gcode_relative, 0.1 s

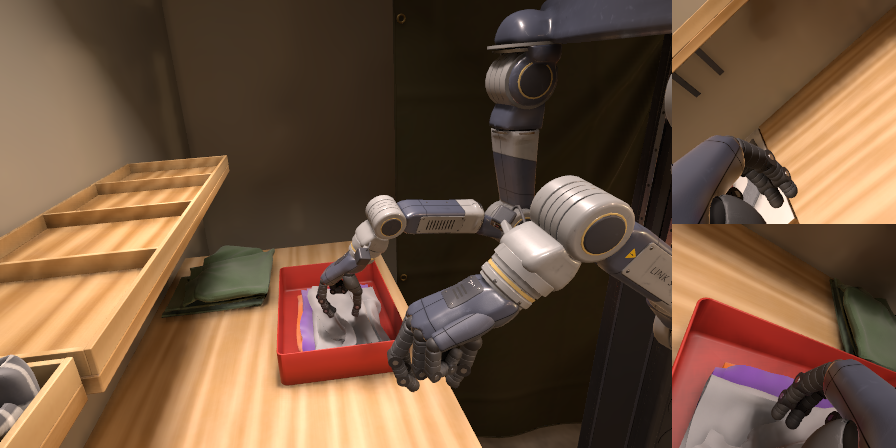R 457 -189 102, -8 3 -100, 92 -39 -8, 37, tips 15 21 125, 24 72 125, 6 73 125, -10 40 66, -21 40 60. L 394 209 252, 11 -1 -99, -99 11 -11, 32, tips 15 -23 124, 24 -70 125, 6 -70 125, -10 -41 66, -21 -39 59. Base. Camera 529 587 596, -8 -93 -35, -99 11 -6

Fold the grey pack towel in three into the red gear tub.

T1 G91 G1 X-1.2 Y1.2 Z-3.7 A0.1 B0.0 C3.7 S37.3
T2 G91 G1 X0.0 Y0.0 Z0.0 A0.0 B0.0 C0.0 S32.6
